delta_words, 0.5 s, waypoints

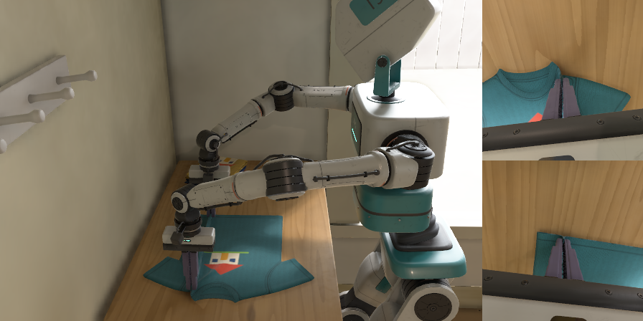R -135 864 1537, -3 100 0, 100 3 -8, 4. L -167 864 1154, -3 100 0, -100 -3 8, 4. Base. Camera 887, -2 40 92, 100 4 0

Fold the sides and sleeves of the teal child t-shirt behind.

R left 2 up 60 away 1 tipaway 1 tipleft 8 open 1 L left 2 up 60 near 1 tipaway 1 tipleft 8 B499500500
